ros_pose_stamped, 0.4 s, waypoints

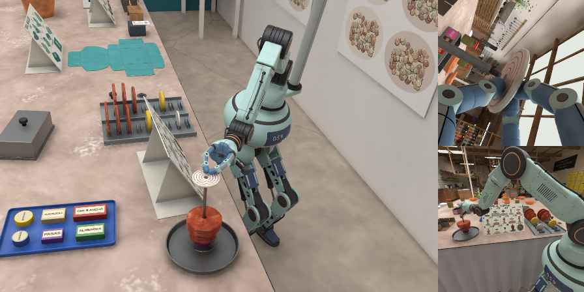R 407 -666 292, 50 -86 1, 4 3 100, 3, tips 0 -15 146, 6 4 145, -6 3 146. Base. Camera 1196 -1258 1060, -65 51 -56, 58 81 6
pose: {position: {x: 0.4075, y: -0.6662, z: 0.2920}, orientation: {x: 0.676, y: 0.201, z: 0.167, w: 0.689}}
gripper: {position: 0.0035}
thumb: {thumb_x: 0.0000, thumb_y: -0.0147, thumb_z: 0.1456}
index: {index_x: 0.0063, index_y: 0.0039, index_z: 0.1445}
middle: {middle_x: -0.0064, middle_y: 0.0032, middle_z: 0.1459}
base: {forward: 0.0000, left: 0.0000, turn_left: 0.000}

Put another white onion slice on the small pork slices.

pose: {position: {x: 0.4077, y: -0.6664, z: 0.2802}, orientation: {x: 0.676, y: 0.201, z: 0.167, w: 0.689}}
gripper: {position: 0.0000}
thumb: {thumb_x: 0.0000, thumb_y: -0.0061, thumb_z: 0.1412}
index: {index_x: -0.0007, index_y: -0.0041, index_z: 0.1385}
middle: {middle_x: -0.0013, middle_y: -0.0027, middle_z: 0.1420}
